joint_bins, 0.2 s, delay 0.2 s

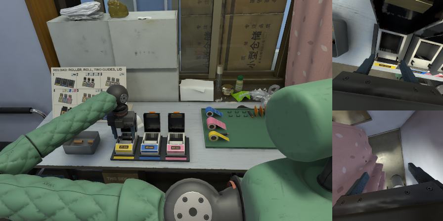R joints -30 128 28 93 122 -82 20, 755 -518 278, 0 0 -100, 0 -100 0, 110. L joints 124 91 -119 126 93 -95 36, 531 523 85, -1 0 -100, 0 -100 0, 69. Torso joints 457. Base. Camera -219 263 726, 83 8 -56, 6 -100 -4

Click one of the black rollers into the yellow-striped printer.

128 128 128 128 128 128 128 255 125 128 127 128 126 131 128 136 128 128 128 128
